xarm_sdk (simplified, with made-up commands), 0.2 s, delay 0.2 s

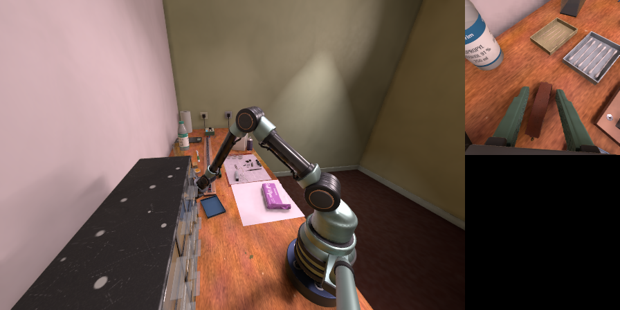R 576 37 29, 68 4 -73, -7 -99 -13, 43. Camera 35 386 540, 54 -73 -42, -80 -59 0
arm.set_servo_cartesian([576.3, 36.9, 28.9, -170.1, -42.1, -10.9])
arm.set_gripper_position(455)

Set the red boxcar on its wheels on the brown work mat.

arm.set_servo_cartesian([576.4, 37.0, 24.0, -170.1, -42.1, -10.9])
arm.set_gripper_position(30)
